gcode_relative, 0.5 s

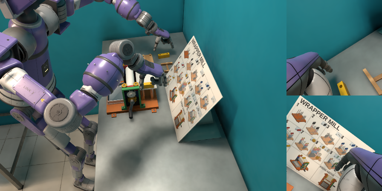R 544 -1 232, 0 0 -100, 94 35 0, 55, tips 15 -1 125, 15 94 126, 6 43 74, -10 41 66. L 485 499 70, 0 0 -100, -91 -42 0, 68, tips 15 10 124, 15 -103 124, 6 -43 74, -10 -40 66. Base. Camera 724 -669 878, -23 66 -71, 96 25 -7

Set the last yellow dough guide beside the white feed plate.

T1 G91 G1 X0.3 Y-0.2 Z0.2 A0.0 B0.0 C0.0 S54.1
T2 G91 G1 X0.9 Y0.2 Z-7.2 A0.0 B0.0 C0.0 S60.0
T2 M100 (thumb) -0.1 -5.9 2.0
T2 M100 (index) 0.0 6.3 1.7
